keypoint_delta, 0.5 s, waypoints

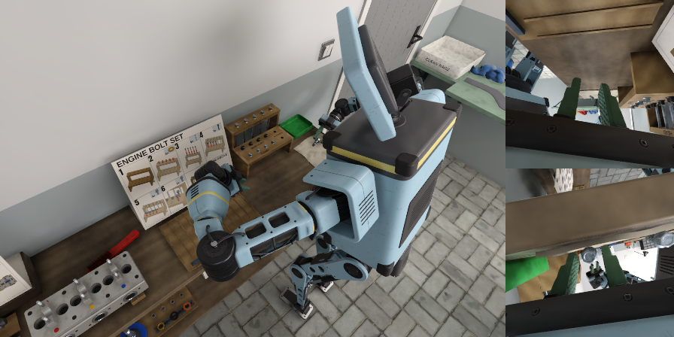R 395 981 1045, -59 42 -69, 76 -1 -65, 34. L 27 894 676, 58 72 37, -38 -16 91, 26. Base. Camera 1002, 5 76 65, 100 -7 0

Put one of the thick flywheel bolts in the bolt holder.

R500500500525500478474500522 L500500500 B500500500
